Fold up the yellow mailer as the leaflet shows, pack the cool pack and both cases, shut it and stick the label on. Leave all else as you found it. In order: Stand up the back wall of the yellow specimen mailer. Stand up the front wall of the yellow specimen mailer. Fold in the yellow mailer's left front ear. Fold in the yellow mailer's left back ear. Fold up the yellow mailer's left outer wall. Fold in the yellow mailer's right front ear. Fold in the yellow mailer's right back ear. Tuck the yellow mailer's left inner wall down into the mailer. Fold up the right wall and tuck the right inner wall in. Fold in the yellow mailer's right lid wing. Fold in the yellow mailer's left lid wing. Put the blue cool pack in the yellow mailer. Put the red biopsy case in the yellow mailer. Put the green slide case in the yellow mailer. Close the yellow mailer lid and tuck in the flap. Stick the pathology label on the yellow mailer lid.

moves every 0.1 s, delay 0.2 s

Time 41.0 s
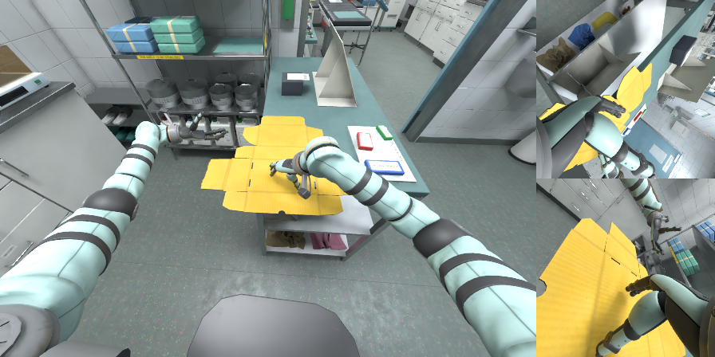C551 R511614338509598515419498559081t513489603i518589604m503590605e585592279 L451590381586450509453415477081t515509604i518411604m503410605e412585297

Lt507459487
Lt502460479
Lt499467478
Lt499480484
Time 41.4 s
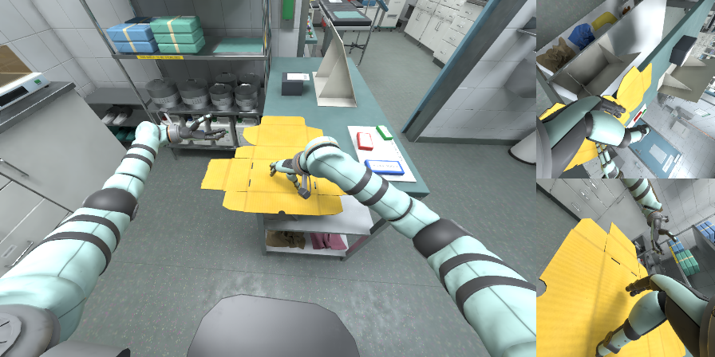C551 R511614338509598515419498559081t513489603i518589604m503590605e585592279 L451590381586450509453415477044t536468601i518411604m503410605e412585297

hold
Lt503496495
Lt509497492
Lt510497492
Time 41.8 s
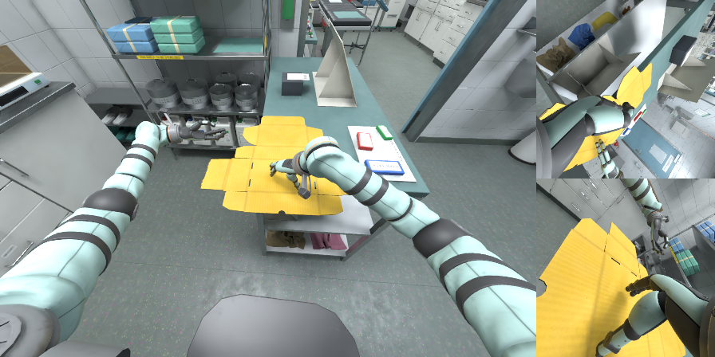C551 R511614338509598515419498559081t513489603i518589604m503590605e585592279 L451590381586450509453415477012t537435579i518411604m503410605e412585297

hold
hold
R500505499 L500498498
R499516500 L499498499
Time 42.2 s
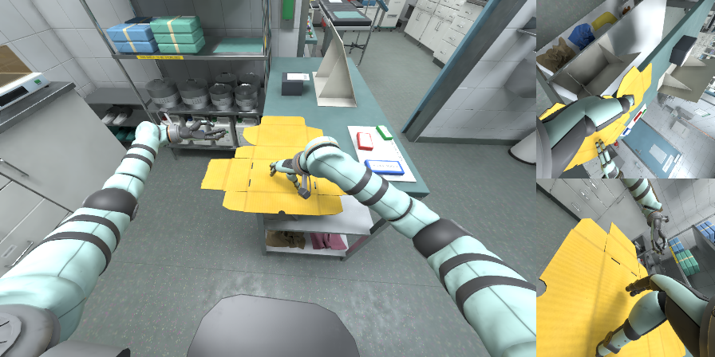C551 R511614338509598515419498559081t513489603i518589604m503590605e585592279 L451590381586450509453415477009t546432571i518411604m503410605e412585297

R499516500502500501500
R501507499504500502500
R502505498506500503500
R502505498508499504500
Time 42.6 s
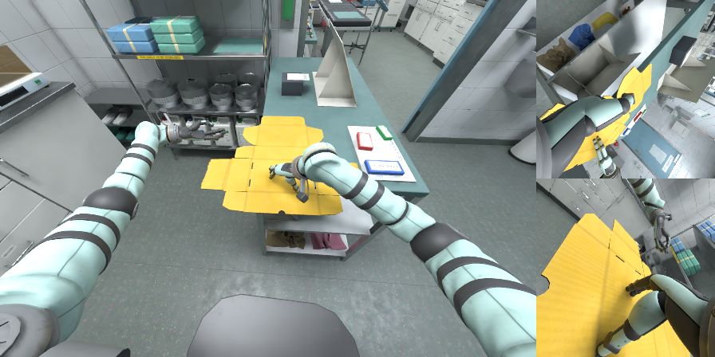C551 R510618338508598516419497559081t512488603i518589604m503589605e584594278 L450590382586450509453415477008t547432570i518411604m503410605e413585297

R503506498509499505500t502502501
R503506499509498506500
R503506499510497505500t503503501
R503507499511497505500m501501501
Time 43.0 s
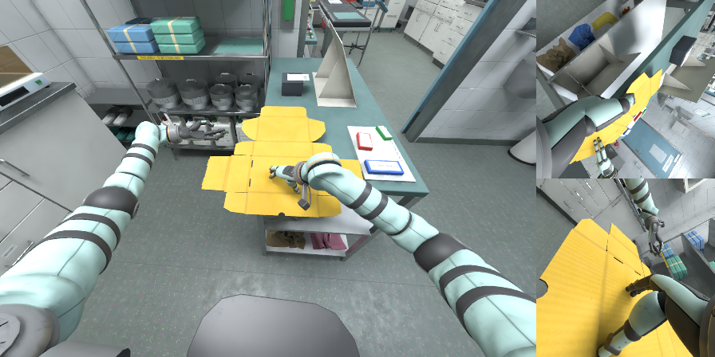C551 R510618338503596527419486558081t511488602i518589604m503589605e587598274 L450590382586450509453415477008t547432570i518411604m503410605e413584298

R502507499510497505500m502501501 L508498506
R502507500508497504500t503504502 L519499515499499500500
R502507502506498503500 L535499514
L551498505
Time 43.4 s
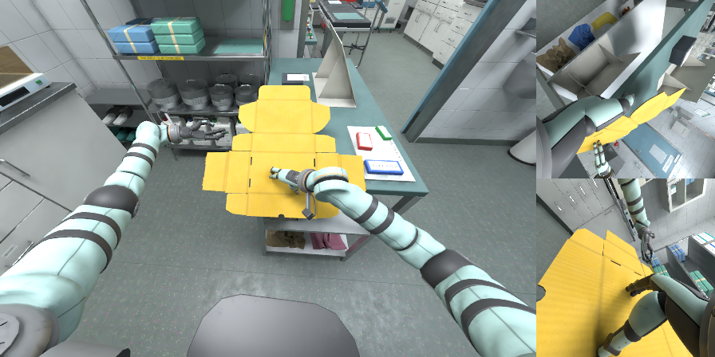C551 R511618338495591541419472551081t511488602i518589604m503590605e590603268 L452590383586450509453415477008t547431570i518411604m503410605e414583300

Rt503505502 L558499498
L559499496500500500500
Rt503505502 L544499498
Rt503506502m500499500 L519499499
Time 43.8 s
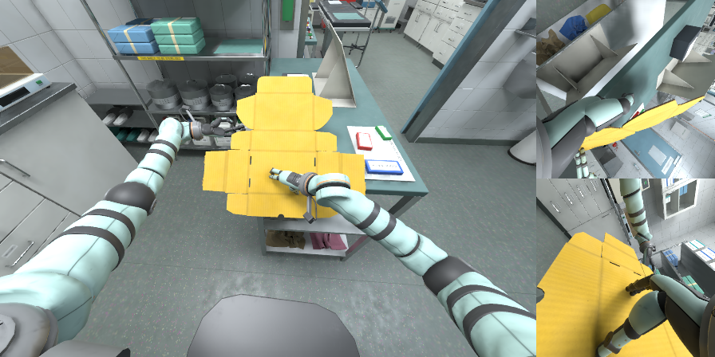C551 R510618338493588546419468549081t512488603i518589604m504590605e590604266 L471590386586450510453415477008t547431570i518411604m503410605e423586301

L504499500
hold
Rt503506502
hold
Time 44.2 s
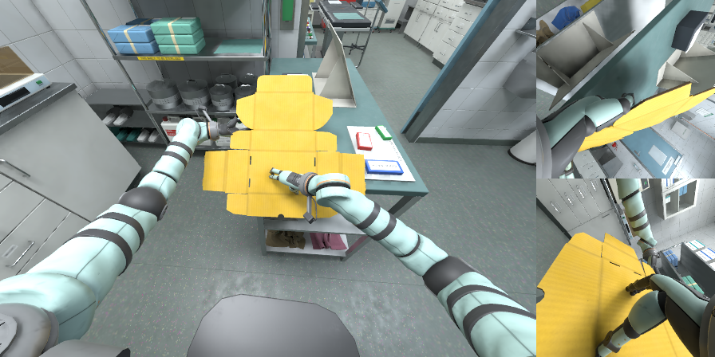C551 R510618338493588546419468548081t512488603i518589604m504591605e590604266 L483589385586450510453415477008t547432570i518411604m503410605e427588301

Rt504507502m500498501 L500500501
L499501502
R501507503t504508502 L499501503
Rm499497502
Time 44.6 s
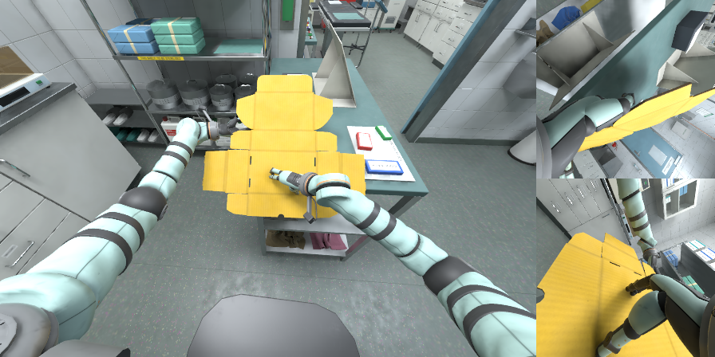C551 R510618338493588546419468548081t512488603i518589604m504591605e590604266 L483589385586450510453415477008t547432570i518411604m503410605e427588301

Rt504508503 L500500501
hold
Rt504509503
hold
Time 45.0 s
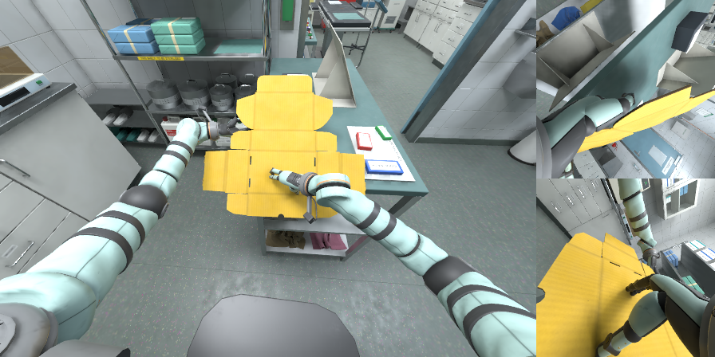C551 R510618338493588546418468548081t512488603i518589604m504591605e590604266 L482590386586450510453415477008t547432570i518411604m503410605e427588302

Rm499496501 L500496499502501500500
L499487493508505499500
R501507503499500501500 L498481489514508499500
R501507504497501500500t504509503 L498483488516510501500t499501499
